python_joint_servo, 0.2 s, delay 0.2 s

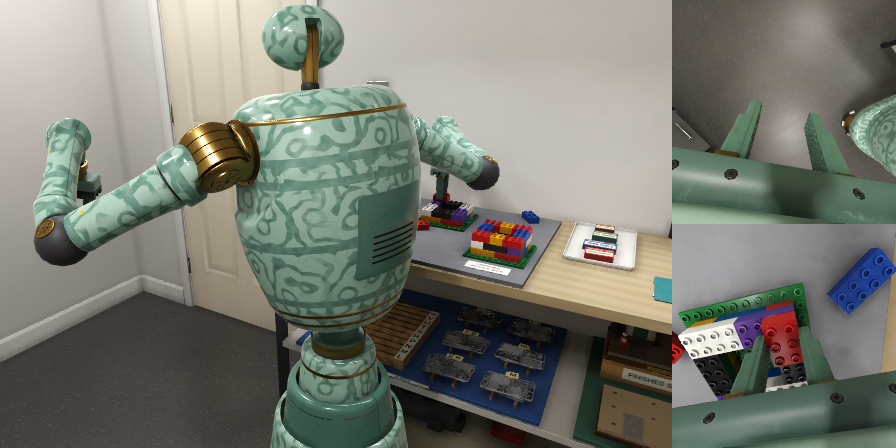R joints -36 48 66 99 113 -134 5, 175 -657 81, 0 0 -100, 24 -97 0, 30. L joints 51 48 -22 106 111 -140 41, 519 356 166, 26 0 -97, -65 -74 -17, 45. Torso joints 308. Base. Camera -722 719 571, 67 -66 -35, -70 -71 -1
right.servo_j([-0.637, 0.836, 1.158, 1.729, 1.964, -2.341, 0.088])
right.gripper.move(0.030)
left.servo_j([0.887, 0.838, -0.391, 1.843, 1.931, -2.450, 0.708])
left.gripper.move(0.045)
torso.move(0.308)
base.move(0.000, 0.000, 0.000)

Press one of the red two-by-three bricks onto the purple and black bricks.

right.servo_j([-0.587, 0.812, 1.112, 1.699, 1.897, -2.311, 0.037])
right.gripper.move(0.000)
left.servo_j([0.895, 0.836, -0.401, 1.843, 1.934, -2.455, 0.718])
